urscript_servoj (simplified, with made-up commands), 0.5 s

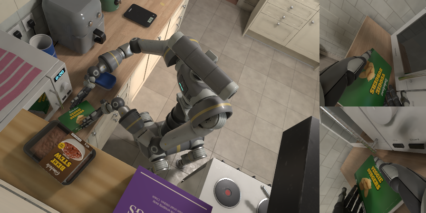R joints 39 48 -47 87 -78 34 -125, 599 -156 983, 2 98 -22, 86 -13 -50, 24, tips 47 87 62, 22 118 84, 3 129 86, -15 122 82, -34 103 71. L joints 42 3 -64 88 -15 -71 169, 603 -128 981, 70 -66 -28, -48 -72 50, 24, tips 46 -88 62, 22 -118 84, 4 -131 83, -15 -124 80, -33 -104 71. Torso joints 306. Camera 602 486 2188, -30 -39 -87, -93 33 18
right: servoj([0.6739, 0.8446, -0.8187, 1.5120, -1.3680, 0.5991, -2.1775])
right: rq_move(180)
right: set_thumb([0.047, 0.087, 0.062])
right: set_index([0.022, 0.118, 0.084])
right: set_middle([0.003, 0.129, 0.086])
right: set_ring([-0.015, 0.122, 0.082])
right: set_little([-0.034, 0.103, 0.071])
left: servoj([0.7289, 0.0553, -1.1106, 1.5293, -0.2550, -1.2423, 2.9419])
left: rq_move(178)
left: set_thumb([0.046, -0.088, 0.062])
left: set_index([0.022, -0.118, 0.084])
left: set_middle([0.004, -0.131, 0.083])
left: set_ring([-0.015, -0.124, 0.080])
left: set_little([-0.033, -0.104, 0.071])
set_torso([0.306])

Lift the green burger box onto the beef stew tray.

right: servoj([0.6444, 0.8394, -0.8048, 1.5418, -1.3250, 0.5785, -2.1455])
right: rq_move(181)
right: set_thumb([0.047, 0.088, 0.063])
right: set_index([0.023, 0.120, 0.081])
right: set_middle([0.004, 0.129, 0.083])
right: set_ring([-0.015, 0.121, 0.081])
left: servoj([0.6622, 0.0845, -1.0389, 1.5849, -0.2577, -1.1347, 2.8816])
left: rq_move(181)
left: set_thumb([0.047, -0.088, 0.063])
left: set_index([0.023, -0.120, 0.081])
left: set_middle([0.004, -0.127, 0.087])
left: set_ring([-0.015, -0.121, 0.082])
left: set_little([-0.034, -0.104, 0.071])
